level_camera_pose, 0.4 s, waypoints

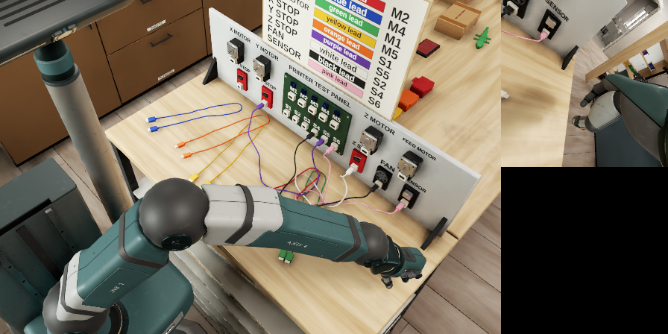R 310 912 407, 4 99 -12, 95 0 30, 13, tips 15 27 124, 16 66 125, 6 44 74. Base. Camera 1009, -1 78 62, 100 1 0
R577728352504599488595500530013t500500500i500500500m500500500 B500500500

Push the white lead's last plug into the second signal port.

R560738377508599486586500551013m500499499
